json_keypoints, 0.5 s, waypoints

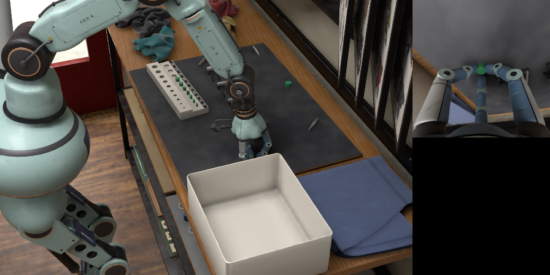R 502 -215 31, 13 -5 -99, 79 61 7, 16, tips 0 -17 146, 14 9 146, -13 8 145. Base. Camera -45 -1430 1151, 25 74 -62, 94 -34 -3
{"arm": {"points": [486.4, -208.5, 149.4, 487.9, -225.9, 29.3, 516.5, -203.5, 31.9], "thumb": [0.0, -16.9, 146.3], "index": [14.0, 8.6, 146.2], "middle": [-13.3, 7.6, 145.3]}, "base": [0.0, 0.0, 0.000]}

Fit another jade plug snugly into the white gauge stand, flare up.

{"arm": {"points": [482.2, -182.7, 178.5, 485.4, -198.7, 58.5, 510.6, -179.0, 60.9], "thumb": [0.0, -15.1, 145.8], "index": [11.6, 6.2, 145.0], "middle": [-12.1, 7.1, 144.8]}, "base": [0.0, -0.2, 0.000]}
